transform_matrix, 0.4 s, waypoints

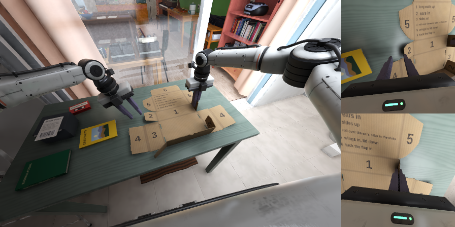R 586 -254 838, 0 0 -100, 11 -99 0, 2. L 546 78 871, 4 -31 -95, 11 -94 31, 40. Base. Head -12 49. Camera 147 -16 1297, 65 -14 -75, -21 -98 0
right matrix: 0.994 0.112 -0.001 0.586 0.112 -0.994 -0.003 -0.254 -0.001 0.003 -1.000 0.838; gripper: 0.002
left matrix: 0.994 0.106 0.039 0.546 0.113 -0.945 -0.308 0.078 0.004 0.311 -0.951 0.871; gripper: 0.040
base: 0.000 0.000 0.000
head: -0.209 0.849

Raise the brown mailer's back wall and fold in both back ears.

right matrix: 0.994 0.112 0.001 0.582 0.112 -0.994 0.001 -0.222 0.001 0.000 -1.000 0.838; gripper: 0.000
left matrix: 0.994 0.106 0.039 0.546 0.113 -0.944 -0.309 0.078 0.004 0.311 -0.950 0.871
base: 0.000 0.000 -0.001
head: -0.211 0.849
